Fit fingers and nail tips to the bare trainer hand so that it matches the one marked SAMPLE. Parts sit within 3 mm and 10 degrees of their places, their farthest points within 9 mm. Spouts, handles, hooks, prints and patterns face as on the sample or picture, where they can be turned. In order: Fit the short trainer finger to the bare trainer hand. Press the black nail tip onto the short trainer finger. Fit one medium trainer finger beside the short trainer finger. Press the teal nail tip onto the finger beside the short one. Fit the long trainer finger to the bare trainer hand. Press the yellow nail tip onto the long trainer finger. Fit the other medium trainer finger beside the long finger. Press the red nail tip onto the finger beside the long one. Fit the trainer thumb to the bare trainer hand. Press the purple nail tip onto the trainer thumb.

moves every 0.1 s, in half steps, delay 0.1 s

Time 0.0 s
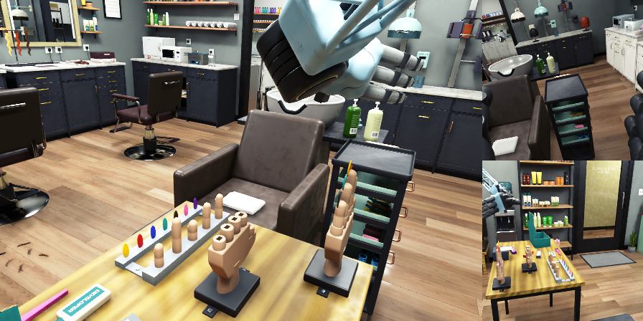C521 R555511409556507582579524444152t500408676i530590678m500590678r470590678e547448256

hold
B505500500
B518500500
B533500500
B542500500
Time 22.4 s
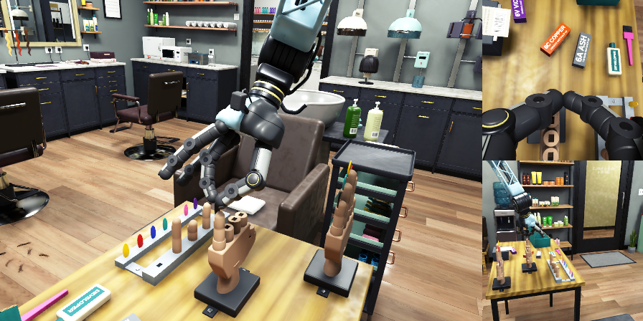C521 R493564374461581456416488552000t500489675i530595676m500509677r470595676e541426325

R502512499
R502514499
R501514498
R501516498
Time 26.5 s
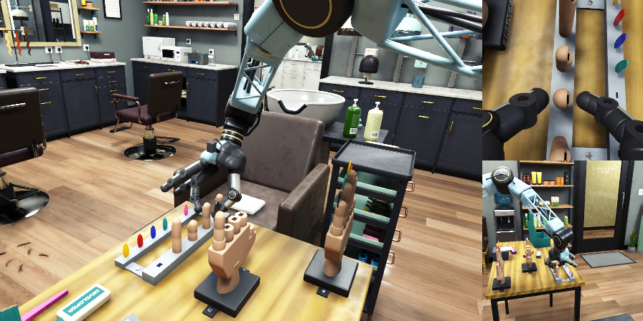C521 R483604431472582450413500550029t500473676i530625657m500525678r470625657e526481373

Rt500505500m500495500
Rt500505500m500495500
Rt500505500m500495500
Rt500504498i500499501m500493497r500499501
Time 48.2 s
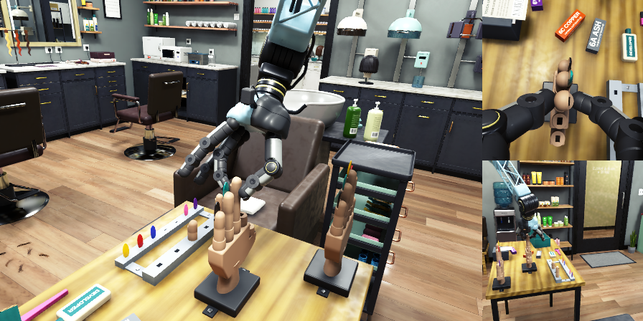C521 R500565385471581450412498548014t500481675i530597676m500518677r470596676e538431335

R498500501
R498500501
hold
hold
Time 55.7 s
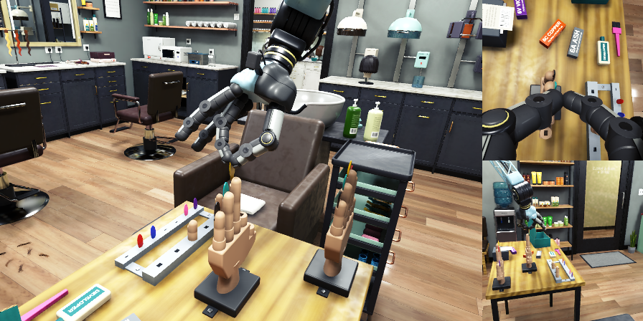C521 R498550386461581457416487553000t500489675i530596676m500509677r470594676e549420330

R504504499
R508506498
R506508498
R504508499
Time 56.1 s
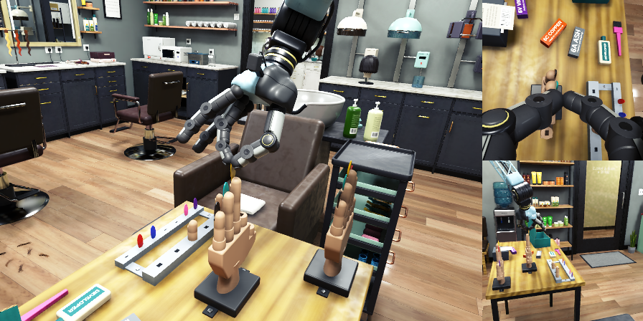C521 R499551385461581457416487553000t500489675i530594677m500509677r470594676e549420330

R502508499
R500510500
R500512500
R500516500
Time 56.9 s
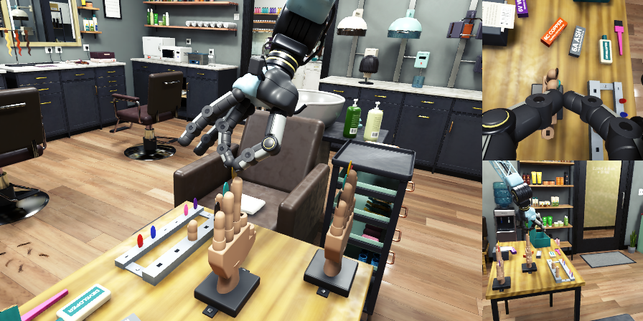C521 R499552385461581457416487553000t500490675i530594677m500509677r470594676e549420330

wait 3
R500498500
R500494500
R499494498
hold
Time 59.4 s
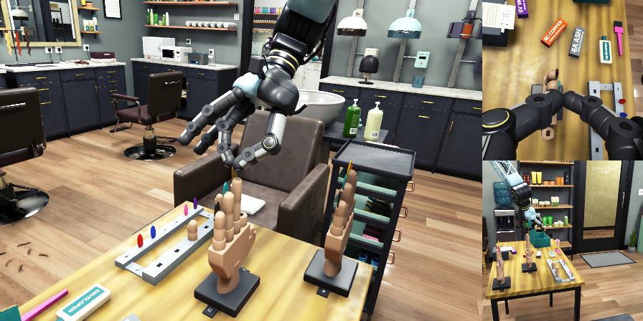C521 R499552385460581457416487553000t500490675i530594677m500509677r470594676e550419331

R500510500
R500512500499500498500
R502516499
R500500500500500500500
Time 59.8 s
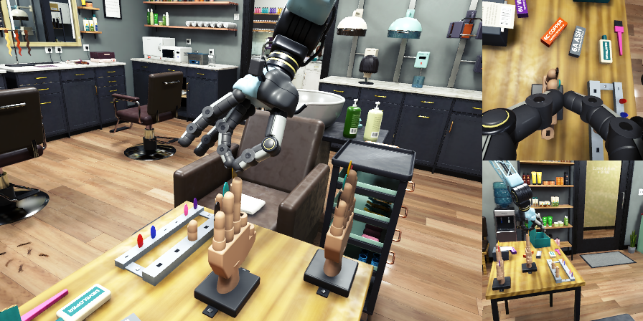C521 R499552385461581457416487553000t500490675i530594677m500509677r470594676e549420331

hold
hold
hold
hold
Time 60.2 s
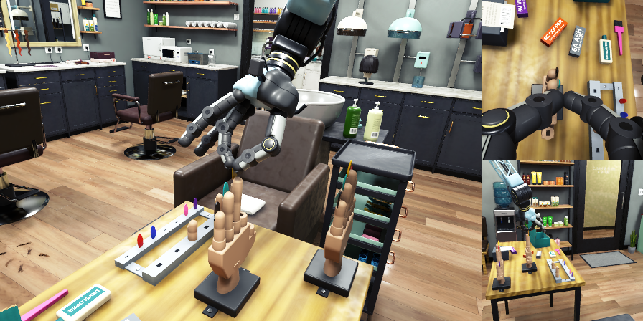C521 R499552385460581457416487553000t500490675i530594677m500509677r470594676e549420331

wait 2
R500502500
R500504500
R502506499
R502510499
R499512498
R499514498499500498500
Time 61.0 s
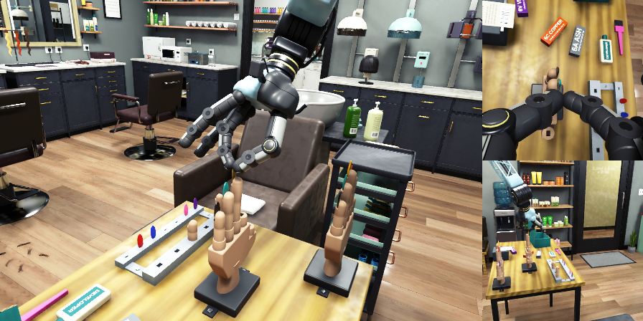C521 R500553385460581457416487553000t500490675i530594677m500509677r470594676e549420332

R499514498
R500514500
R502516499
R500520500
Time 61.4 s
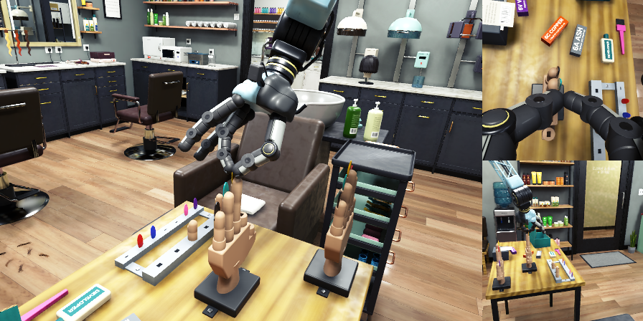C521 R499555385461581457416488553000t500490675i530594677m500509677r470594676e548421332

R500522500
R500526500
R500528500
R498500501
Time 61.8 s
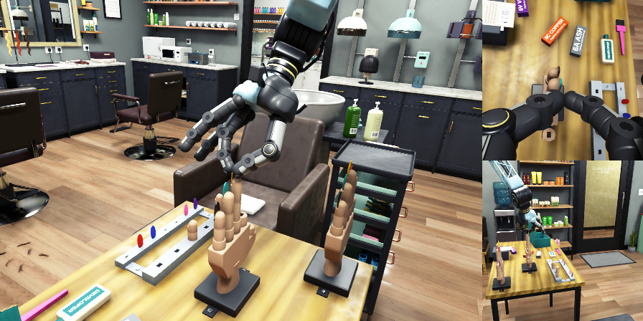C521 R499555385460581456416488553000t500491674i530594677m500510677r470594676e548421333

hold
hold
R502502499
hold
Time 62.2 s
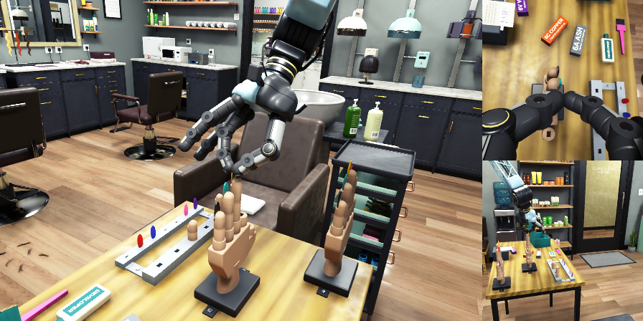C521 R499555385461581457416488553000t500490675i530594677m500509677r470594676e549421332

hold
R502502499t500510496m500484493
R502500499t500501500m500499500
R502498499t500499500m500501500
R502496499
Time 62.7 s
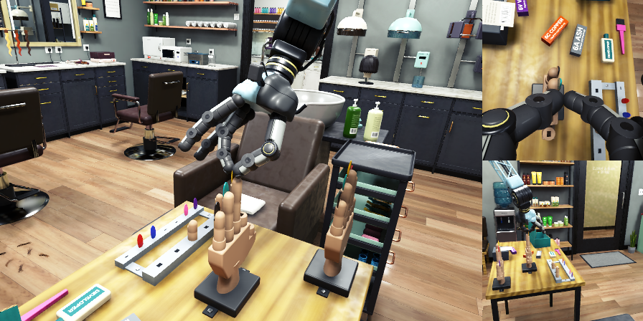C521 R499554385461581457416488553000t500489675i530594677m500511678r470594676e549421332

R501480502t500499499m500500499
R498468509t500499499m500500499
R494478537t500495500i500502499m500504500r500502499e493508512
R491504567t500490501i500516491m500508501r500515492
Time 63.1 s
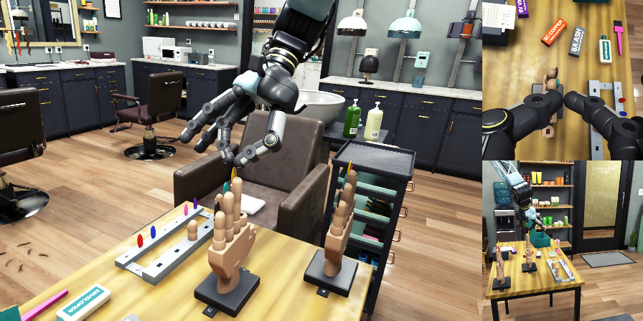C521 R499550387461581457416488553000t500488674i530594677m500511677r470594676e551419332

R486532586497498497500t500487501i500519489m500512501r500520489
R485548590497498497500t500487501i500520488m500512500r500520488
R487558589497500497500i500517488r500515489e453576573
R488562585499500496500i500512491r500511491
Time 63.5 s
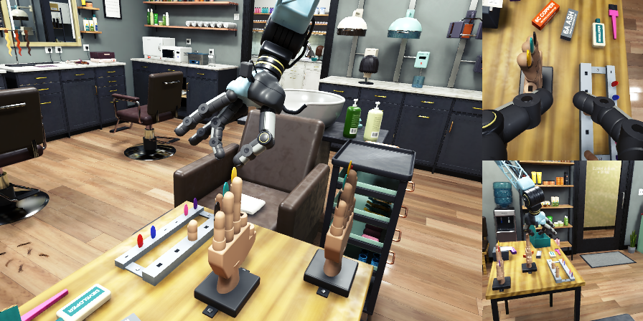C521 R496557405463581455415491552025t500475676i530614665m500524678r470615665e543429343

R487564583498498494500i500507494r500508494
R487566583496498495500
R489568581496500495500t500499500i500502498r500502498e476588572
R488570579499500496500e481590568
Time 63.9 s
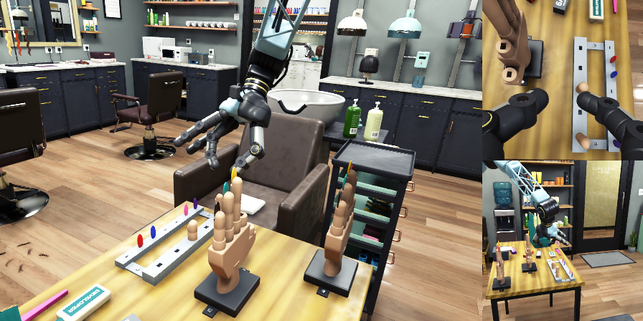C521 R494571423468582452414496551032t500472676i530623658m500527678r470624657e535447360

R486574573499500496500e488590566
R490576570499500496500e495590566
R491576561e497586561
R491574548500500500500e502576548
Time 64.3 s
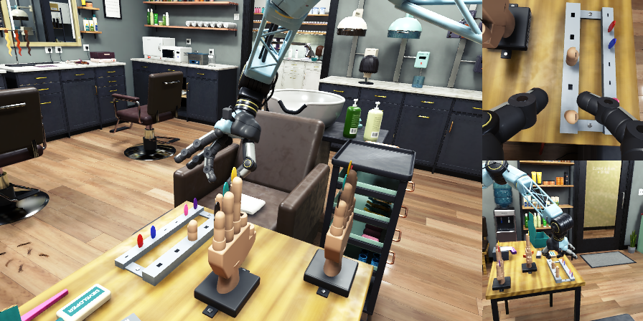C521 R492587439472582450413501550032t500471676i530625657m500527678r470624657e532467375

R495568526e499560532
R497560511e497544520
R498544501e496526507
R500530500
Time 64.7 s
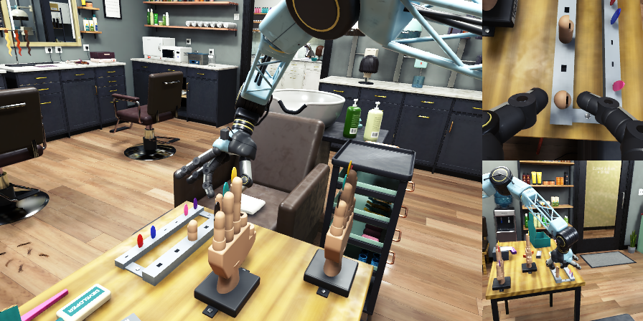C521 R491601444472582449413501549032t500471676i530625657m500527678r470624657e532482383

hold
R500504500
hold
hold
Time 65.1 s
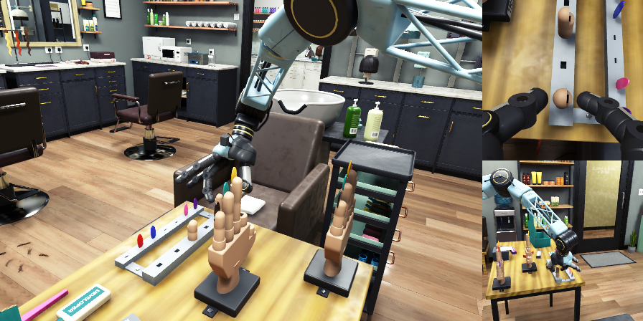C521 R491604444472582450413500550032t500471676i530625657m500527678r470624657e532484384

Rt500502500m500499500
Rt500505500m500496500
hold
Rt500505500m500496500
Rt500505500m500496500
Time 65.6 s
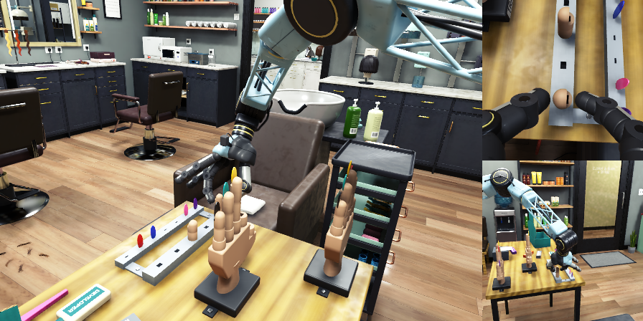C521 R491604444472582450413500550026t500474676i530625657m500524678r470624657e532484383

Rt500505500m500496500
Rt500505500m500496500
Rt500501500m500500501
Rt500507497i500497503m500488496r500497503
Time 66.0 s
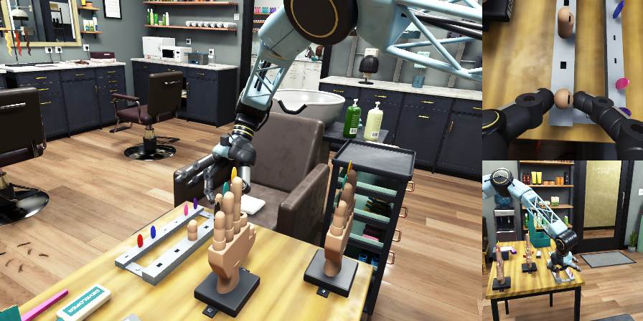C521 R491604444472582450413500550019t500479676i530625657m500521678r470624657e532484383

Rt500515493i500493506m500476489r500495505
R499498498t500521491m500468484r500493506
R499486498t500520491i500492506r500492506
R501468498t500520491i500492506m500469485r500492506
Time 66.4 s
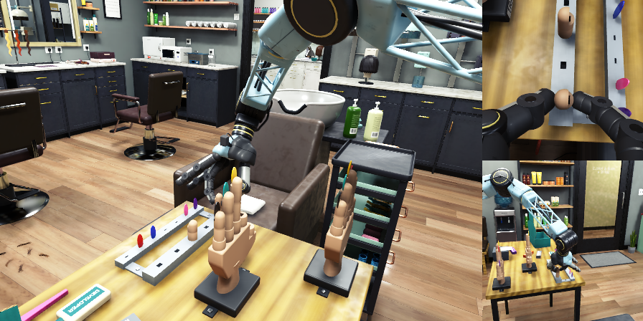C521 R491604444472582450413500550015t500481675i530619662m500519677r470620661e532484383

R504450486i500492506r500492506
R508436472i500492505r500492505e498442465
R510426451i500492505r500492505e495426449
R516424435i500492505r500492505e496416439
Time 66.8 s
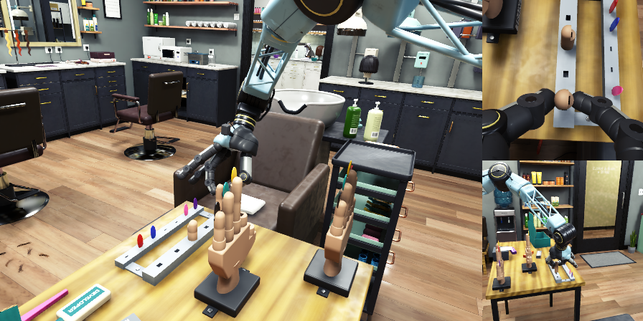C521 R491594441471582450413500550015t500481675i530610668m500519677r470610668e532475379

R519426423i500492505r500492505e501412433
R520430419i500493504r500492504e507414431
R519434417e510418430
R520438415e514422429
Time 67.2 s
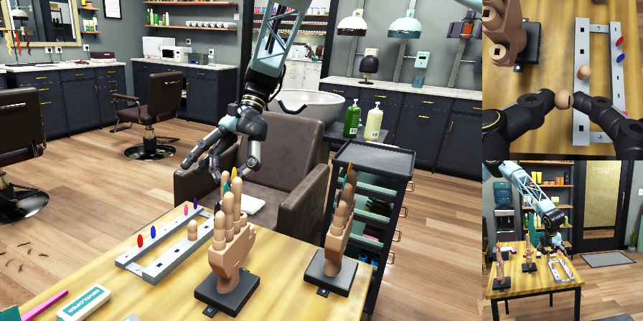C521 R495578425471582451414499550015t500481675i530601674m500519677r470601674e532456365

R522442412i500498501r500496502e518424428
R524444412e523426429
R522450414e526432432
R520460419e525442438
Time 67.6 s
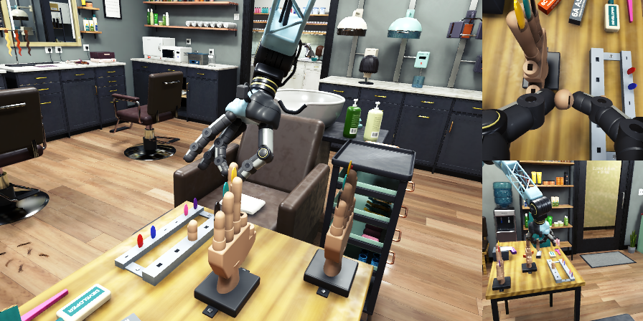C521 R500566407471582451414499550015t500481675i530598675m500519677r470596676e537439350

R515482433e517460453
R512502448e508480471
R507518473
R502524491
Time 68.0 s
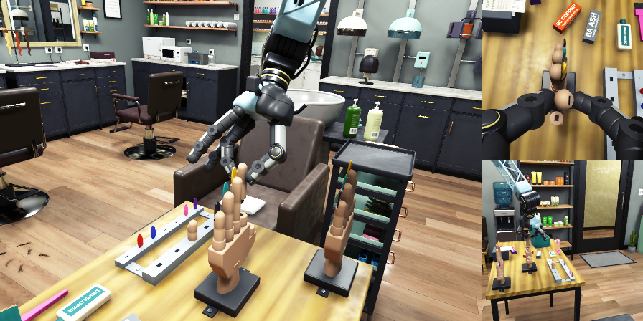C521 R503561392471582451413500550015t500481675i530598675m500519677r470594677e541430339

R500516500
hold
hold
hold
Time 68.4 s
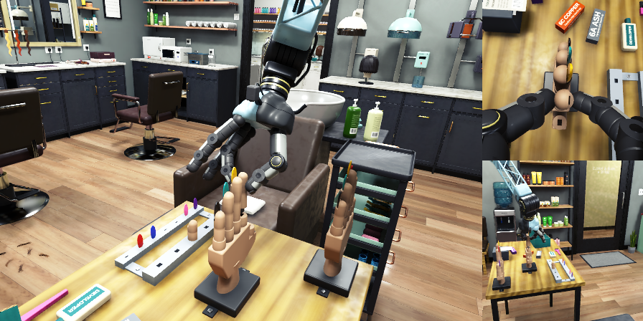C521 R504564391472582450413500550015t500481675i530598675m500519677r470594677e540431340

R502504499501498504500
R502508499504496505500
R502510499
R502512499501500502500
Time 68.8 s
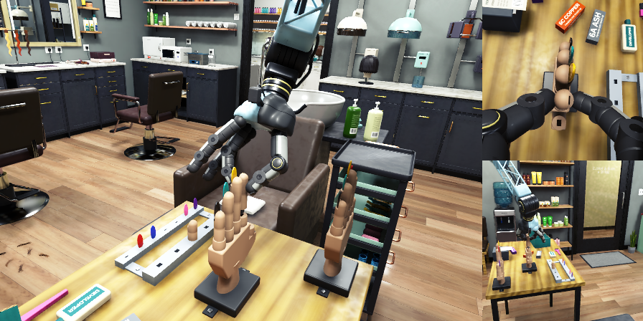C521 R504565391471582451413498549015t500481675i530598675m500519677r470594677e540431340

R500512500
R500512500
R499514498
R499516498
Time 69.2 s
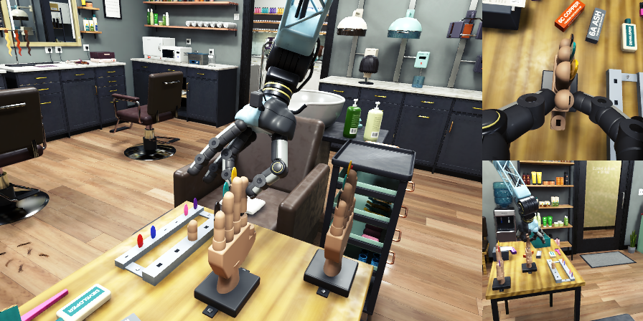C521 R504567391470582451413497549015t500481675i530598675m500519677r470594677e539432341

R499516498
R499516498
R499518498
R499518498e487514500
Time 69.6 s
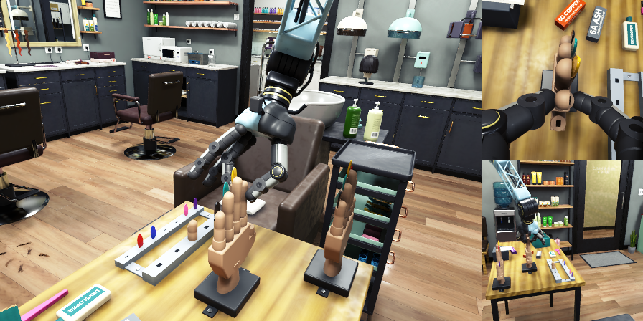C521 R504569391470582451413497549014t500481675i530598675m500519677r470594677e539433342

R499520498
R498524499
R498500501500500500500
hold
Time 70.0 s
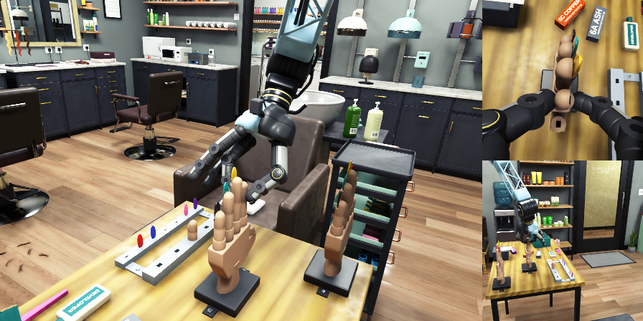C521 R504570390469581451413496548014t500481674i530598675m500519676r470594677e538434342

hold
hold
hold
hold
R501502498501500498500t500515494i500499500m500476490
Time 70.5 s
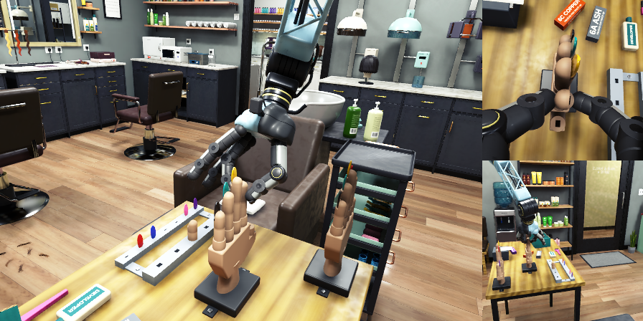C521 R504570391469581451413496548014t500481675i530598675m500519677r470594677e538433342

R499500498t500505498m500492497
Rt500499500i500501500m500500501
R500496500i500501500m500501500
R502480499t500499500
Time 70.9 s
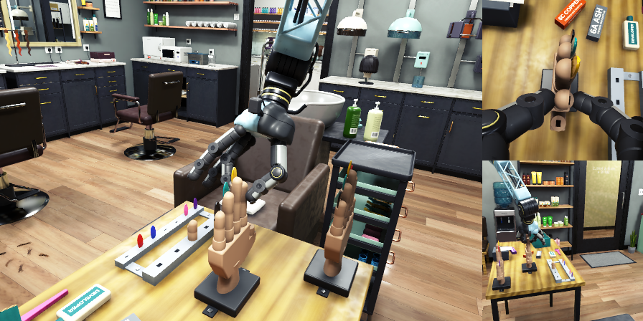C521 R504570391470582451413497548017t500480675i530597675m500520677r470594677e538433341

R501462498m500500499
R500450500t500497499m500502499e518474484
R500452500t500497500e516478485
R500472500t500496500i500511494m500503500r500513493e510486491
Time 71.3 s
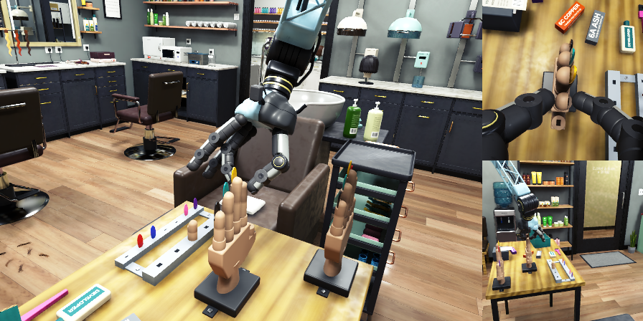C521 R504563390470582451413497548019t500479675i530598675m500521677r470594677e541429339

R500490500t500496501i500515491m500502501r500517491
Ri500514491m500502501r500521487
Ri500511492r500516489
R500498500t500500501i500514489m500500501r500515488
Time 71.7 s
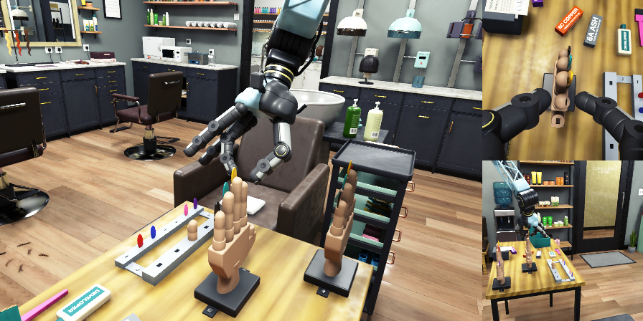C521 R504559391470582451413497548026t500475675i530611668m500524677r470610668e543427338

R498480501t500504500m500496500
R492462502m500496500
R476450509t500505500m500495500r500502498
R453456518t500501500m500498500e496502495
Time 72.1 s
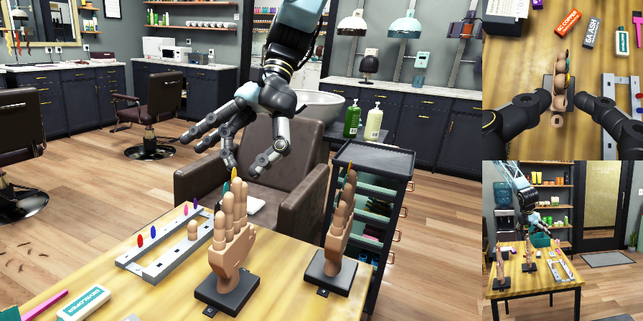C521 R503555391470582451413497548023t500476676i530624658m500522678r470624657e544425337

R428486526t500508498i500498502m500488496r500496504e473528508
R413518530t500502500i500500499m500498500r500501500e456552521
R412542533t500505499i500499500m500493498r500498502e448566530
R417556531498502501500t500498501i500502498m500504502r500501499
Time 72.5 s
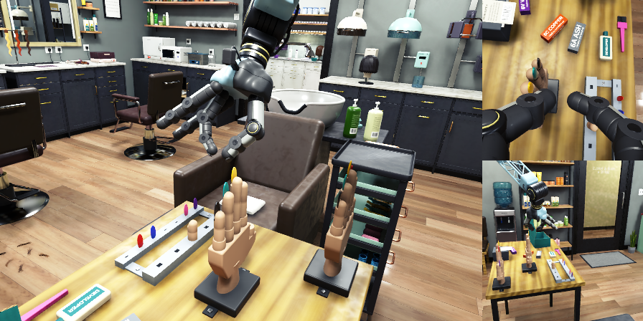C521 R489551396471582451412498548010t500481675i530623659m500514676r470624658e540430338

R421564528i500505496
R424570527500502500500t500498501i500505496r500503497
R428574526e457578532
R430576525500504500500i500501499r500503497e459582531
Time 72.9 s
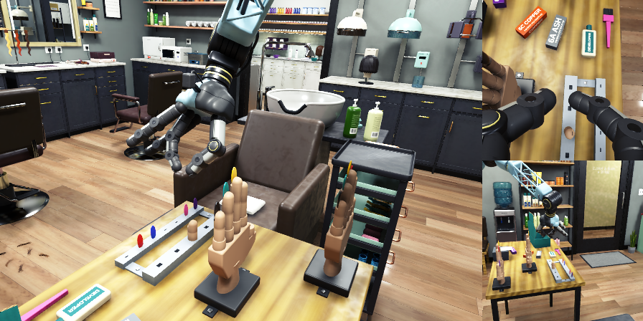C521 R472564402472582450412499548014t500480676i530624658m500517678r470622659e530446346

R432580524e464584534
R436582523e469584534
R440584522501502502500e472586533
R446586520e477588534
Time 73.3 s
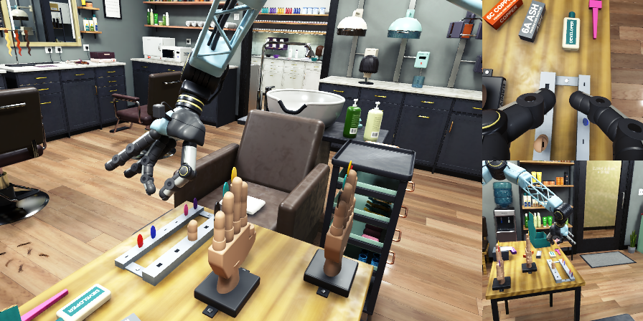C521 R458580407472582450413500549015t500480676i530623658m500518678r470622659e522464353

R455588518e482584530
R465584515501502502500
R479572508i500502498
R492562502
